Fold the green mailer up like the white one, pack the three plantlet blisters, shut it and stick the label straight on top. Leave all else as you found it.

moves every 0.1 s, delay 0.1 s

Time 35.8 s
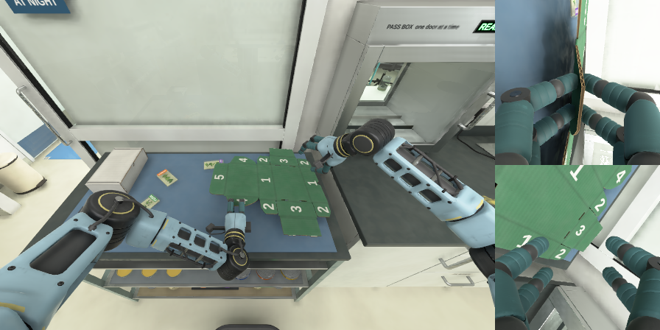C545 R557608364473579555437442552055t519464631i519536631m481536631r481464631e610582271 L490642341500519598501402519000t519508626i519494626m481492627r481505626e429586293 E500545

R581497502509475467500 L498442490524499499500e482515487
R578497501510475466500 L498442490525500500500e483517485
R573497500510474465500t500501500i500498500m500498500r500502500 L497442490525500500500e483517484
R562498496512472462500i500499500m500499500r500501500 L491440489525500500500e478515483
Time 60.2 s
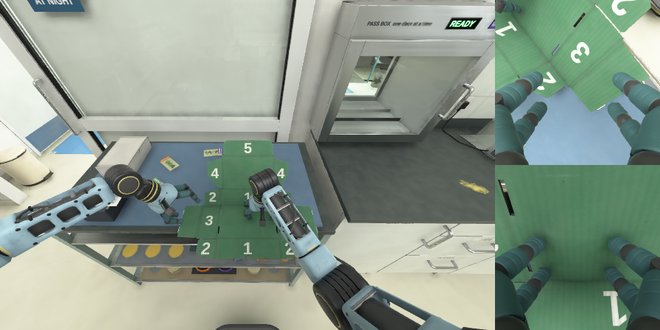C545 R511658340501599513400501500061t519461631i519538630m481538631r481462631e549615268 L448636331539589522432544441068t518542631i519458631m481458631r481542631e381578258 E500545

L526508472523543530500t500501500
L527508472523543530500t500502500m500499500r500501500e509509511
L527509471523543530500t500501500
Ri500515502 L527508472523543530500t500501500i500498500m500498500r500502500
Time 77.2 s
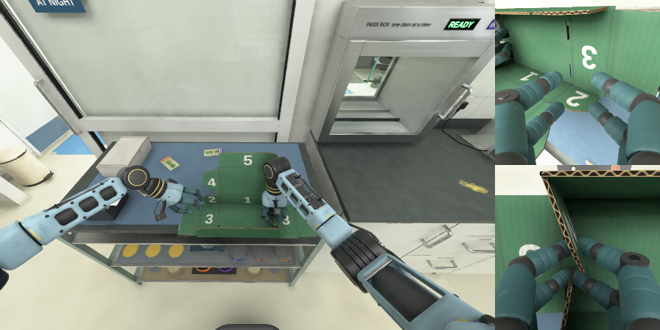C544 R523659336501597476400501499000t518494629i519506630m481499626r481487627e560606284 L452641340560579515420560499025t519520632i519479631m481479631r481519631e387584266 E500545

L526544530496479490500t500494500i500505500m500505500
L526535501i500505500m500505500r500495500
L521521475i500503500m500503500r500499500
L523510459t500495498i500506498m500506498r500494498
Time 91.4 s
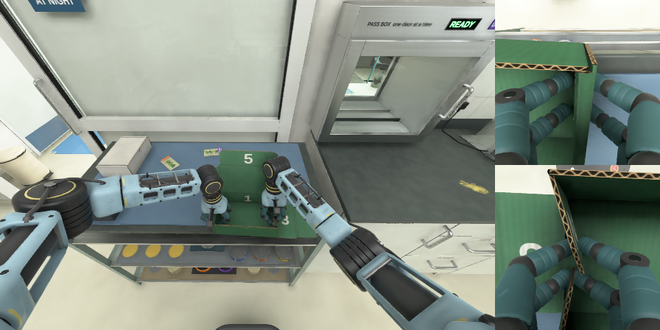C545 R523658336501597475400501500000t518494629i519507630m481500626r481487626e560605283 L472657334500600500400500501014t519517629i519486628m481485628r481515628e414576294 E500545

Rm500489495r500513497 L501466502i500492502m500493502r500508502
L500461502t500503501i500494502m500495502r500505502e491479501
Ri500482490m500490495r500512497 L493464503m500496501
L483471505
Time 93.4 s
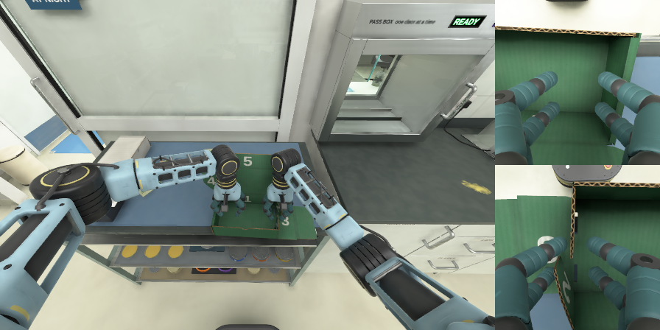C545 R526647334493598481400494505018t519482631i519517631m481521632r481467632e565606279 L485644334499600492400499501039t519528631i519472631m481473631r481528631e422571296 E500545

R541485498522518529500t500504499i500494498m500490497r500511497 L510541506496500500500
R544500503517516536500t500502500i500498500m500495499r500509499 L503534506496500500500
R545512506513513541500t500504500i500496500m500495500r500512500 L500526506496500499500
R546518508512512543500t500503501i500498501m500497501r500511501 L499521505495500499500
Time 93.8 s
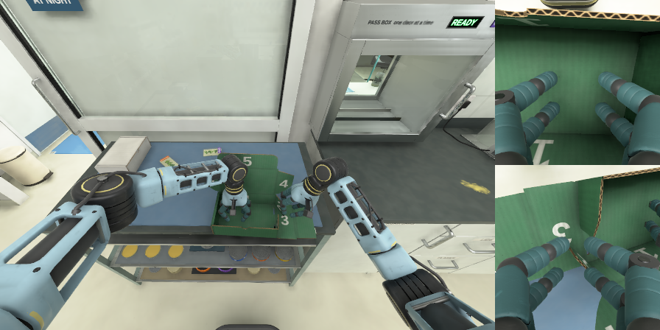C545 R537643335461592507410460518013t519485631i519514630m481515630r481478631e584612265 L488657337499599486400499501040t519528631i519472631m481473631r481528631e432577297 E500545

R538516506510510534500t500502499i500497499m500497499r500502499 L499516503
R525511505506507521500t500501500i500500501m500499500r500499500
Rt500502499i500497499m500496499r500505498 L497515502m500498501
Rt500507498i500490496m500490496r500513496 L497515502498500500500m500497502r500498502
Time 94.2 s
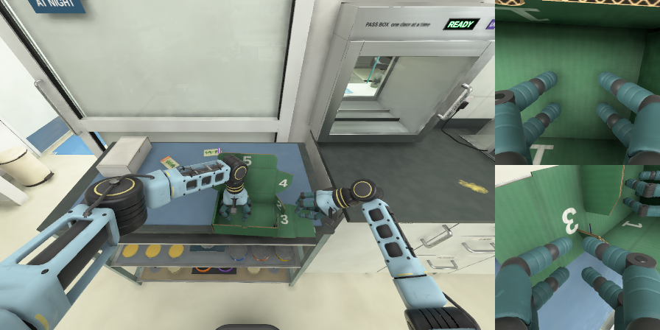C544 R548647339433571520432430520009t519487630i519512631m481512630r481483631e588616254 L488658340500599484400500501040t519528631i519472631m481474630r481529630e436579300 E500545

Rt500511496i500484493m500484493r500519493
Rt500497501i500503501m500503501r500498501 Lm500496503
Rt500495502m500507503r500495503 Lm500496503r500497503
Ri500506503
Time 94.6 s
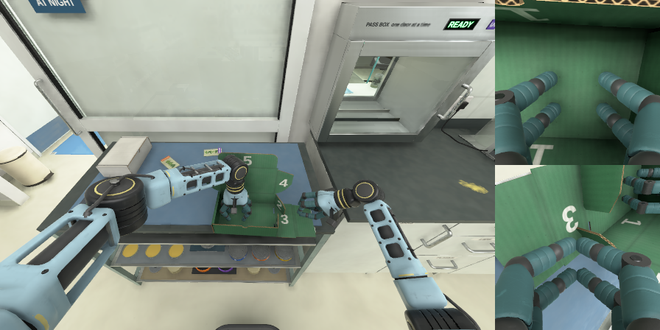C544 R548647340432570521433429521000t519491630i519507629m481507629r481491629e589616253 L489658340500599485400500501040t519528631i519472631m481474630r481529630e437579299 E500545

Lm500495503
R499502504
R498503506 Lm500494503r500497502
R498504508
hold
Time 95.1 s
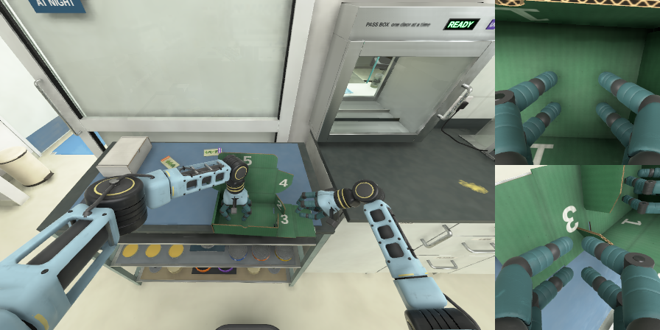C544 R548647340432570521433429521007t519488631i519512631m481512631r481488631e589616254 L489658340499599485400499501040t519528631i519472631m481474631r481529631e437579300 E500545

Lm500493503r500496502
hold
R499502504
Lm500492502
hold
R494508506
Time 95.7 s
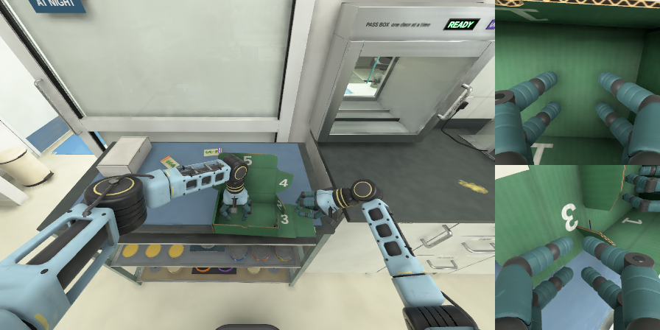C544 R548648341432570521433429521007t519488631i519512631m481512631r481488631e588616255 L489658340499599485400500501040t519528631i519472631m481474631r481528632e437579300 E500545

R479522510500502499500 Lm500492502
R464531511 Lr500497501
R453526503500501499500
R450516497 Lm500491502
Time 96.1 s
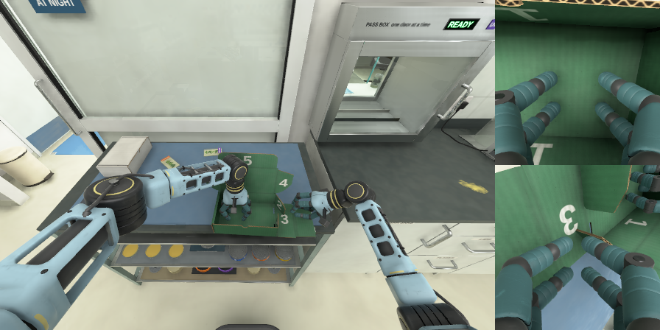C544 R543652342433571521433429521007t519488631i519512631m481512631r481488631e585617255 L488658340499599485400499501040t519528631i519472631m481473631r481528632e436579300 E500545

R449507498500502500500e476510495
R450503505500505500500i500503501
R454502512499508500500
R461502517499509500500 Lm500491502
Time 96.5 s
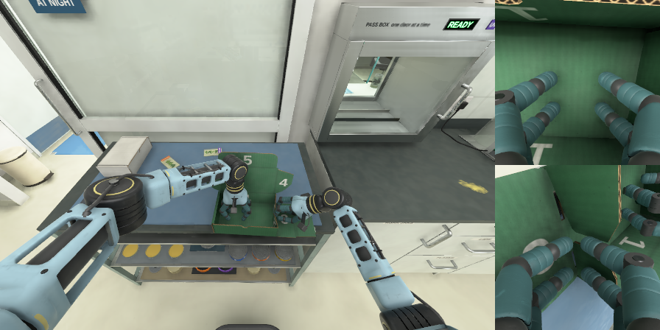C544 R527656341433571523433429522007t519488631i519511631m481511631r481488631e578620254 L488658340499599485400500501040t519528631i519472631m481473631r481528631e436579300 E500545

R469502519499508501500m500502501
R478502519500506500500 Lm500491502r500498501
Rm500503501
R495496508500502500500 Lm500491502
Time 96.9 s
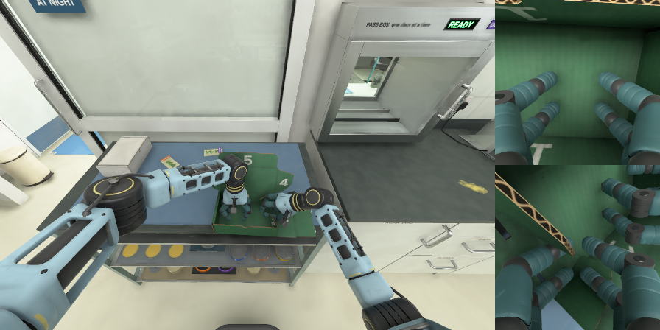C544 R517656345435571528435429529008t519488631i519512631m481511631r481488631e571621257 L489658340500599485400500501040t519528631i519472631m481473631r481527631e437579300 E500545

R500484503m500503501
R502471501
R504462500 Lm500490502
R512462495501499497500m500503501 Lr500499501
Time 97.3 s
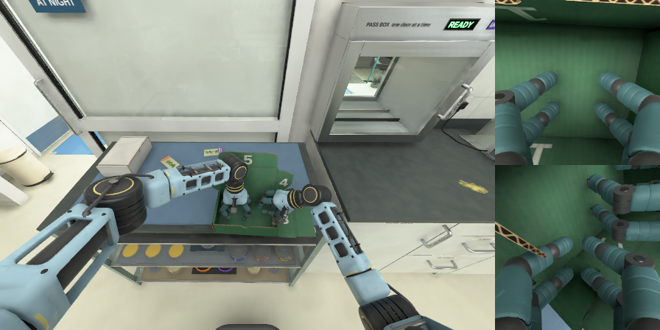C544 R515651346436571530436429529008t519488631i519512631m481512631r481488631e571620258 L489658340500599485400500501040t519528631i519472631m481473631r481527631e437579300 E500545

R530471482505496489500m500501501
R548480468510493481500m500499500e538497471
R560487457513490475500e548494458
R563493453515490473500t500499500i500501500m500500499r500499500e551489449
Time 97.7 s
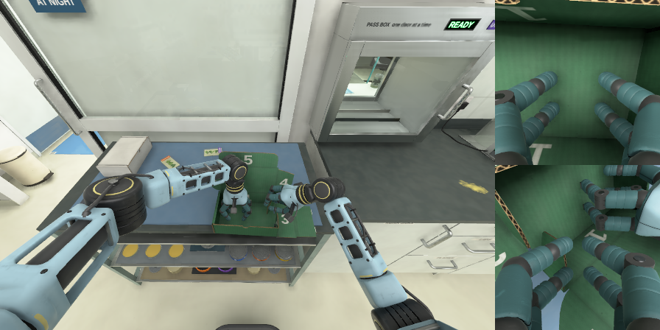C544 R523640341442575532429434524008t519488631i519512631m481514632r481487631e578620254 L489658340500599485400500501040t519528631i519472631m481472631r481527631e437579299 E500545

R561501452516491471500e550484440 Lr500500501
R555515452519495469500t500498500i500502500e542480428
R545534453524500466500i500501500e526478412 Lr500500502
R537550454529504465500e504477401 L498515501
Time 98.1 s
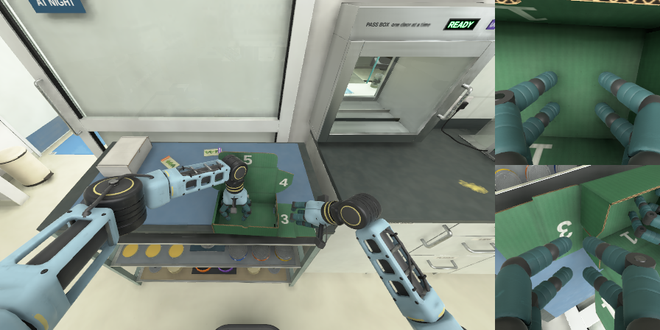C544 R543639325463583543410456507010t519487631i519513631m481513631r481487631e593616236 L488658340500599485400500501040t519528631i519472631m481473631r481528631e436579300 E500545

R533559455533507464500
R528564463530506468500
R520570481521503477500 Lm500489502
R511567499
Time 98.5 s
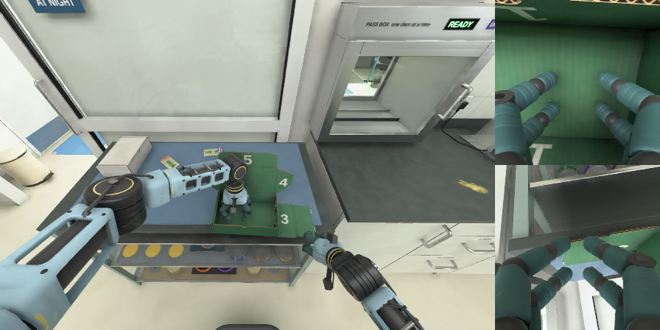C544 R556656312496571570401490505011t519486631i519514631m481514631r481486631e591609206 L488658340500599485400500501040t519528631i519472631m481473631r481527631e436579300 E500545

R505549507
Lr500501502
Lm500490503
Lr500502502
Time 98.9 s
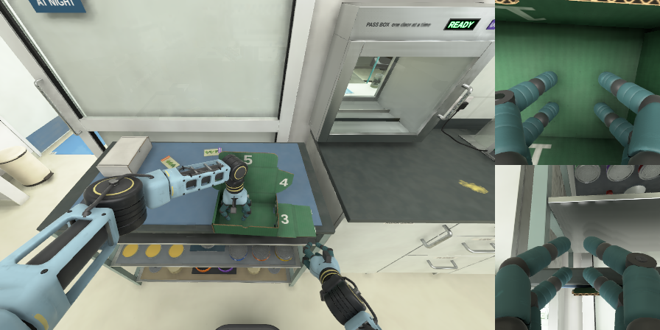C544 R559672312504564577400500505011t519486631i519514631m481514631r481486631e582612203 L488658340500599485400500501040t519528631i519472631m481472631r481526631e437579299 E500545

R500503503
Lr500502502
R500502504
R500500509 Lr500502502
R501498515
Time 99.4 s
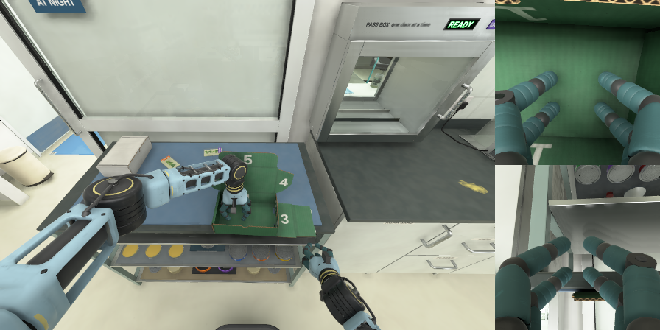C544 R559673312504564577400500505011t519486631i519514631m481514631r481486631e582612203 L488658340500599485400500501040t519528631i519472631m481472631r481527631e436579300 E500545

R501496521
R502494523 Lr500503502
R503483520499500506500
R504470513499500514500t500498500i500503500m500503500r500497500
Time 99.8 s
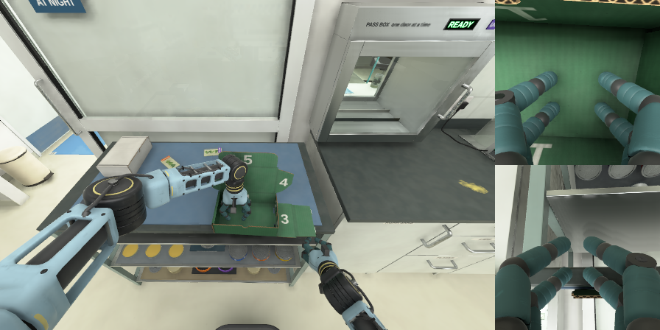C544 R559671317504564577400500505011t519486631i519514631m481514631r481486631e583614207 L488658340500599485400500501040t519528631i519472631m481473631r481527631e436579300 E500545

R500459509497499523500
R494455506493497529500t500497500i500504500m500504500r500496500
R487453507489495532500t500496500i500504500m500505500r500496500 Lm500489502
R483455507484493533500m500505500 Lr500503502
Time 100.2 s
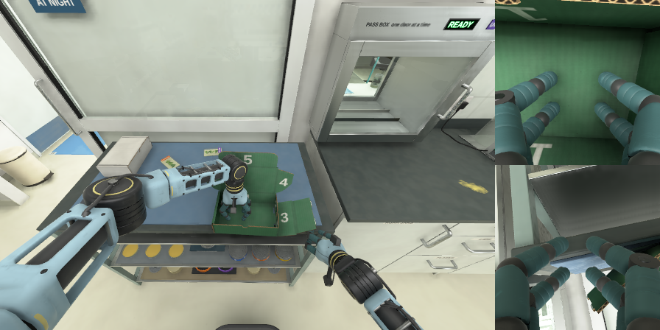C544 R559658319487566574403477504017t519483631i519517631m481517631r481483631e595609210 L488658340500599485400500501040t519528631i519472631m481473631r481527631e436579300 E500545

R479460507478488531500t500495500i500505500m500508500r500495500e560455551
R478467508473482527500m500507500e554452563 Lr500504502
R479473510470477523500t500496500i500505500m500509500r500495500e538462567
R480477512469474521500t500497500i500504500m500507500r500496500e516483564 Lm500488502
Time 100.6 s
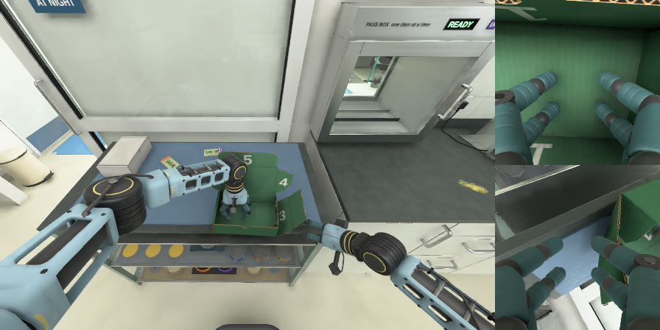C544 R552646319456572554415448501027t519478631i519522631m481524631r481478631e613597224 L488658340500599485400500501040t519528631i519472631m481473631r481527631e436579300 E500545

R480479515470472519500t500496500i500504500m500507500r500496500e494508561
R479482519473469518500t500496500i500504500m500506500r500496500
R477486528478471514500m500505500
R476489538483476510500t500497500i500503500m500505500r500497500 Lm500487502
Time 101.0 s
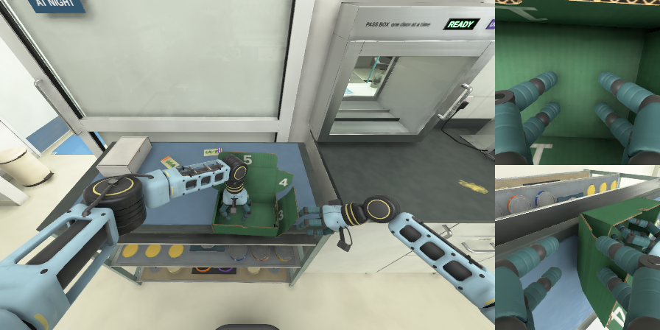C544 R546641322432572513427432497037t519473631i519526631m481530631r481474631e615595244 L488658340500599485400500501040t519528631i519472631m481473631r481528631e436579299 E500545

R472492542489487504500m500504500
R468495538494498499500m500502500
R465501527498507496500
R465508516500512494500m500500501
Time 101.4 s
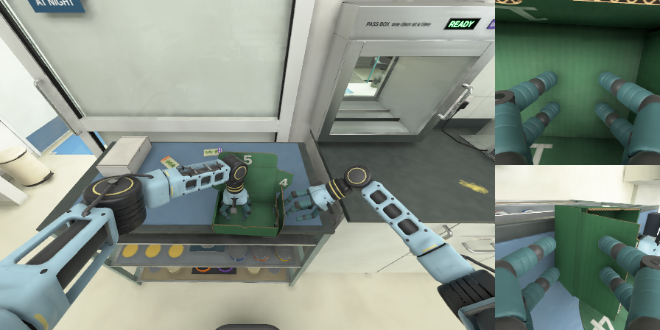C545 R537638333428569494431428496041t519471631i519529631m481532631r481472631e603601263 L488658340500599485400500501040t519528631i519472631m481473631r481528631e436579299 E500545

R468514508500511487500 Lm500487502
R472517505500507477500m500499500
R477517504499503467500 Lm500486502
R482516504498501460500m500497500
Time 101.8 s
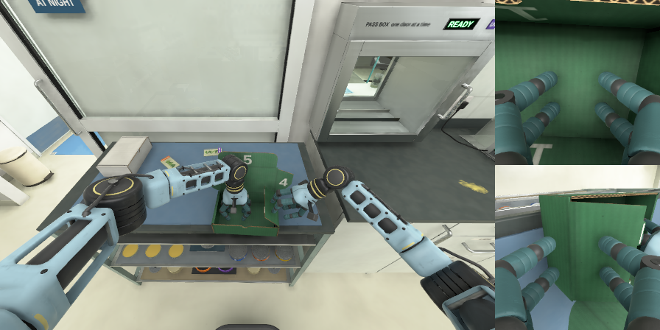C544 R527641335439580501421439503041t519471631i519529631m481532631r481471631e598603268 L488658340500599485400500501040t519528631i519472631m481473631r481528631e436579299 E500545

R487517504498500458500
R489520504498500458500t500502500i500498500m500497500r500502500
R491525504499500464500t500503500i500495499m500496500r500506499
R493529504499500471500t500508498i500487497m500488497r500514496 Lr500505502
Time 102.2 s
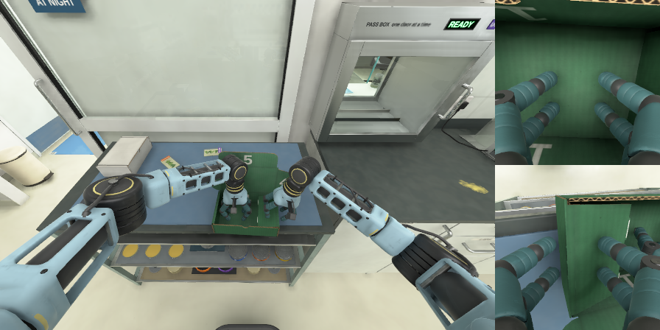C545 R524647335479598500402479504039t519472631i519527631m481529631r481472631e589600279 L488658340500599485400500501040t519528631i519472631m481472631r481527631e436579299 E500545

R497527503499500482500t500505499i500492499m500493499r500509498
R503521502
R506516502t500501500i500498500m500498500r500505499
R507512502500500499500t500502499i500496499m500497499r500506498 Lr500506503
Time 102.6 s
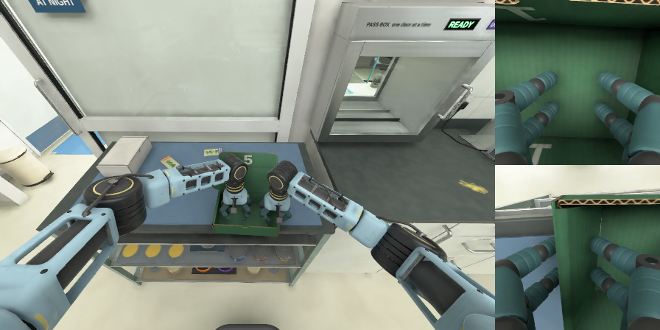C545 R524654335499600500400500505026t519477630i519520629m481522630r481479630e580600285 L489658340500599485400500501040t519528631i519472631m481472631r481527631e437579299 E500545

R507507502t500506499i500491498m500492498r500510498
R505503502t500507499i500490498m500491498r500510498 Lm500487503r500507503
R504501502t500506499i500489497m500491498r500510498
Rt500504499i500488497m500490497r500511497
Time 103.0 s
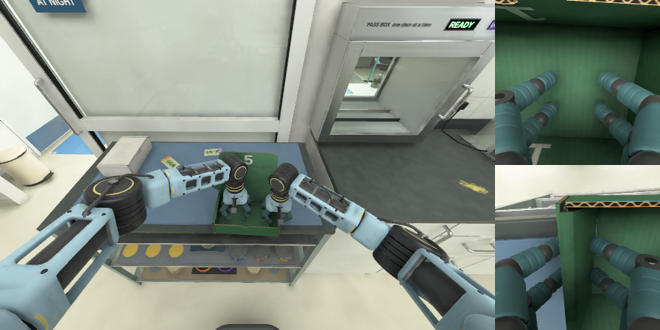C545 R525655335500600500400500505020t519483629i519519629m481519629r481483629e581600284 L489658340500599485400500501040t519528631i519472631m481471631r481526631e437579299 E500545

Rt500504499i500487496m500489497r500512496 Lr500508502
Rt500505498i500485495m500488496r500513495 Lr500508502
R501502503t500506498i500484494m500486495r500514494 L501502503500500500500r500509502
Ri500483494m500485495r500515494
Rt500507498i500482493m500484494r500516493 Lm500487502
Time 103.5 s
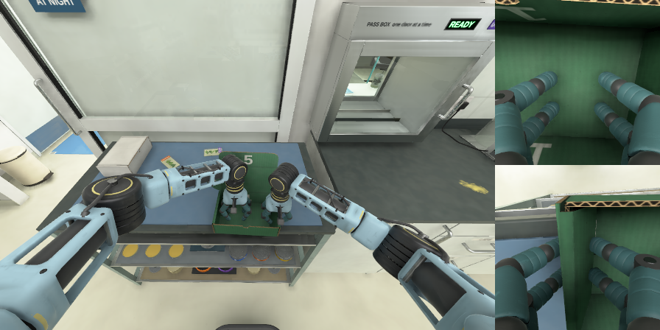C545 R525655335500600500400500505018t519484629i519518629m481518630r481484630e581600284 L489658340500599486400500501040t519528631i519472631m481471632r481528632e436579299 E500545

Rt500508497i500481493m500484493r500517492 Lm500490501
Rt500509496i500481492m500483492r500519491 L499503499m500493500
Rt500510496i500480492m500482492r500520491 Lm500496499r500503500
R501501499t500510496i500479491m500481492r500521490 L498505498498500501500m500498499r500502500
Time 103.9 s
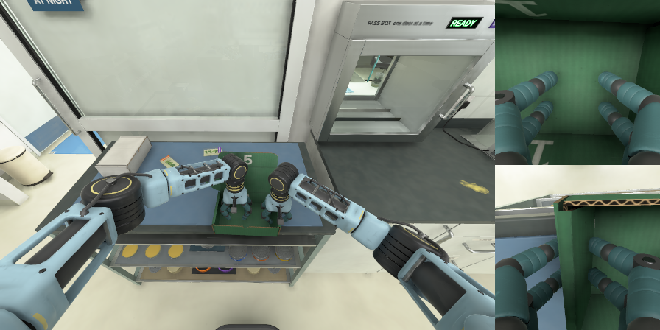C545 R525655334500600500400500505016t519484629i519517629m481517629r481484629e581600283 L489657339500599486400500501040t519528631i519472631m481464633r481532633e436579298 E500545

R502500498t500511496i500479491m500481492r500521490 L497511495497500501500m500501499r500501500
R502499496r500522489 L496516493496500501500m500503499r500499500
R501497496t500509496 L495517492496500500500m500505500
R500495497t500509496r500520489 Lm500506500r500497501
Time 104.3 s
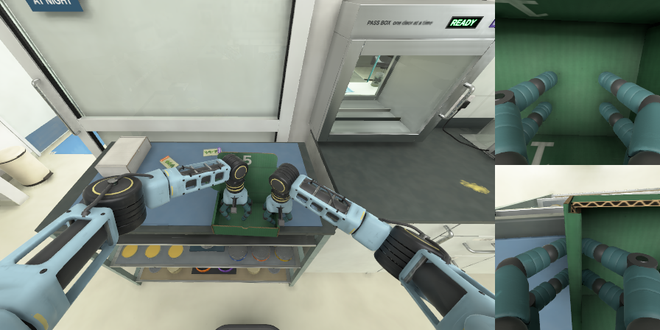C545 R525655334500600500400500505004t519488627i519509627m481509627r481489628e581600282 L488658339499599484400500501040t519528631i519472631m481464631r481532631e436579298 E500545

R500494498i500484492m500487493r500521488 Lm500508501r500497501
R500493499t500510495i500483490m500485492r500522487 Lm500511500r500496501
Ri500481489m500484491r500523486 Lm500513500
Rt500510495i500480488m500483491 Lm500515500r500495502
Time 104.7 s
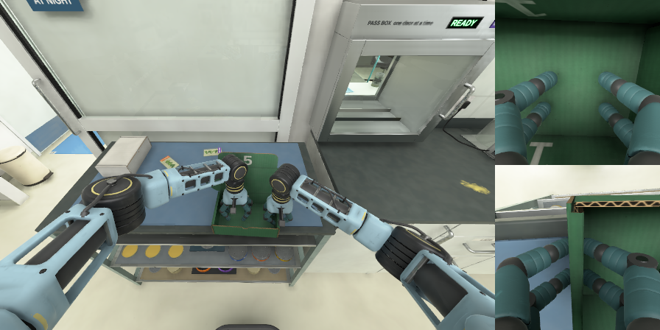C545 R526655333500600500400500505004t519489627i519510628m481510627r481490628e582600282 L488658339500599485400500502040t519528631i519472631m481463631r481532630e436579297 E500545

Rt500511495i500479487m500482490r500524485 Lm500516500r500494502
Lm500518500r500493502
Lm500520500r500492502
Rt500510495i500479488r500523486 Lm500521499r500491501
R499496500t500506497i500485492m500488494r500517490 Lm500523498r500490501
R499499500t500503499i500489495m500493497r500513493 Lm500524497r500489501
R499502500t500501500i500492496m500496498r500510495 Lm500525497r500488501
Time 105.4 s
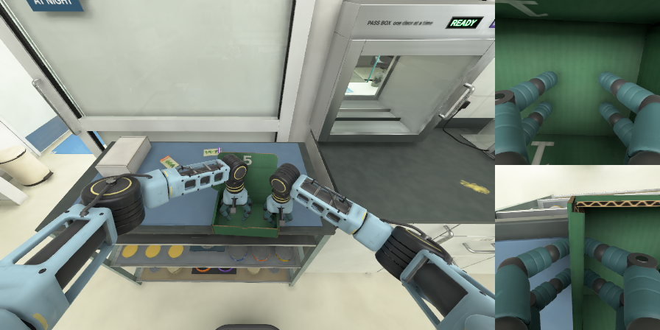C545 R526655333500600500400500505004t519490627i519510628m481510627r481490628e581600282 L489658339500599485400501502040t519528631i519472631m481464632r481533631e435579298 E500545

R499504500t500499500i500494497m500498499r500509496 Lm500524496r500487500
R499507500i500496498m500499500r500508496 Lr500487500
R500510500t500499500i500497499m500500499r500507497 Lr500488500
R500510500i500498499m500501500r500506497 Lm500504499r500489501
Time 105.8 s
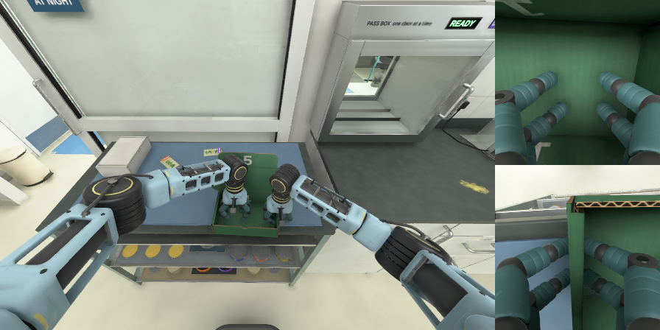C545 R526656334500600500400500505006t519488628i519510628m481511627r481489628e581600282 L488658339498599485400498502040t519528631i519472631m481485629r481528630e436579298 E500545

Lm500497501
Rt500499501i500497499m500499500r500504499 Lm500493502r500491502
Lm500490502
Rt500499500r500503499 Lm500487503r500492503
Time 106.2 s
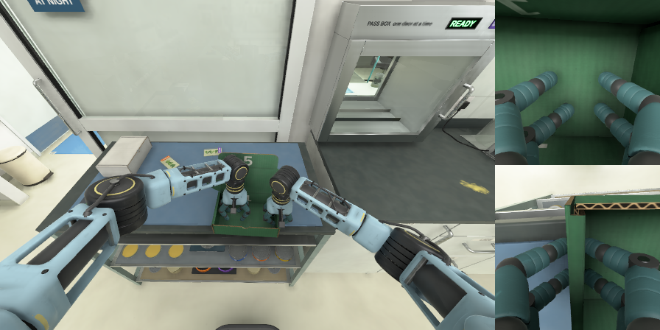C545 R526657334500600500400500505007t519487628i519511628m481512627r481489627e582601282 L487658339496599485400497501040t519528631i519472631m481489628r481526630e437579298 E500545

Lm500484503r500493503
Ri500498499 Lm500483503r500494503
R500502500t500504499i500494498m500496499r500509498 Lm500483503r500495503
R500499500t500500501i500500501m500501501r500502500 Lm500483503
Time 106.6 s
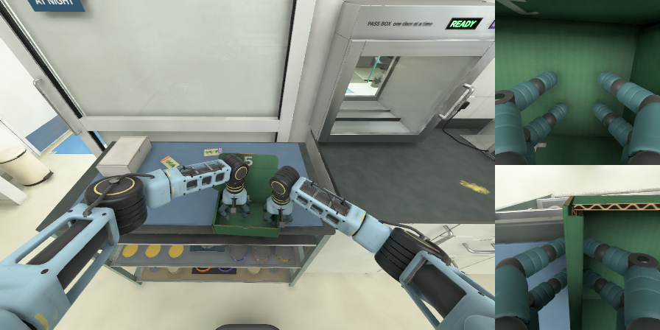C545 R526658334500600500400500505008t519486628i519510627m481511627r481488628e582601282 L487658339497599485400497501040t519528631i519472631m481482629r481525631e437579298 E500545

R500498500t500492503i500509503m500510503r500492503 Lm500483503r500496502
R500498500t500488503i500515504m500514504r500487503 Lm500483503
R500495500500500500500i500514503m500512503r500487503 Lm500483503r500497502
R501484500i500509501r500492501 Lm500482503r500498502
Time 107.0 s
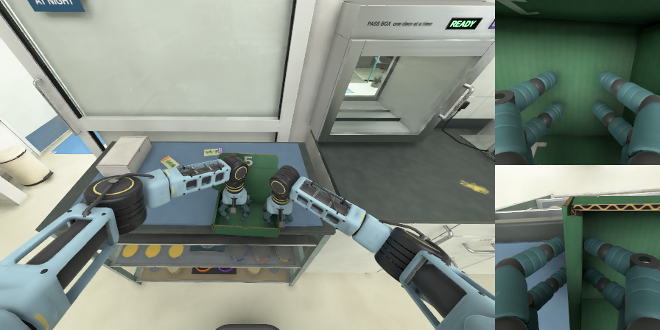C545 R526657334500600500400500505020t519480631i519517630m481518630r481482630e582601282 L487658339497599485400497501040t519528631i519472631m481477629r481525631e437579298 E500545

R501471500r500497500 Lm500481503
R501462501i500501500 Lm500480503r500499502
R504461501 Lm500479503
R514467503 Lr500500502
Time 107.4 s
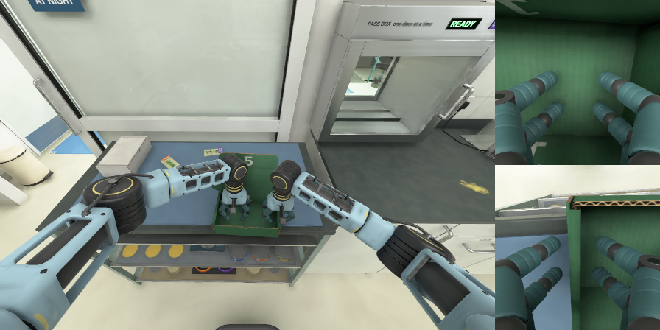C545 R526650334500600501400500505033t519475631i519525631m481524631r481475631e583599283 L487658340498599485400498501040t519528631i519472631m481476630r481525631e437579298 E500545

R521477503 Lm500478503r500501502
R520493503 Lm500477503
R512506502 Lm500476503r500502503
R505514501 Lr500502503
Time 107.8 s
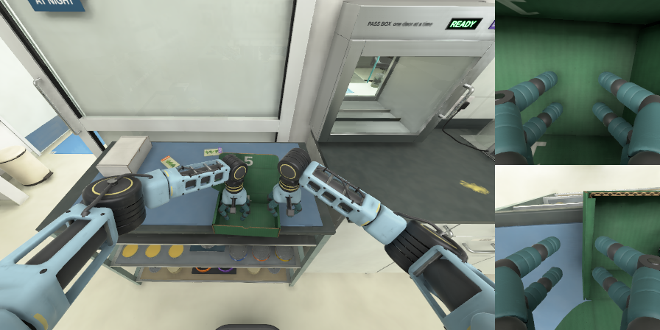C545 R531641334500600500400500505033t519475631i519525631m481524631r481475631e587596283 L488658340498599485400498501040t519528631i519472631m481476630r481525631e436579298 E500545

R502515501 Lm500475502r500503502
R501513501m500501500 Lm500475502r500503502
R502509501 Lm500474502r500504502
R503499501m500502501
